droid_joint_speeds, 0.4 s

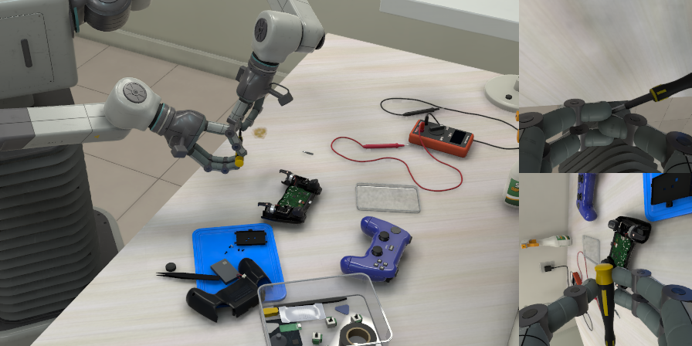R joints 104 -14 -106 88 27 -36 -109, 492 423 877, 34 80 -50, -15 -48 -86, 10, tips 0 -14 144, 12 13 146, -12 13 146. L joints 67 114 -61 113 -60 80 -50, 382 463 864, -8 -32 -94, 67 -71 19, 0, tips 0 3 128, 12 -3 130, -12 0 129. Torso joints 123. Camera 1587 58 1738, -74 28 -62, 35 94 1

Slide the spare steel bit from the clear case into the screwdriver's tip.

[0.00, 0.00, 0.00, 0.00, 0.00, 0.00, 0.00, 1.00, 0.000, 0.000, 0.000, 0.000, 0.000, 0.000, 0.000, 0.000, 0.000, -0.02, -0.07, 0.05, -0.03, -0.02, 0.02, 0.05, 1.00, 0.000, 0.000, 0.000, 0.000, 0.000, 0.000, 0.000, 0.000, 0.000, 0.000]
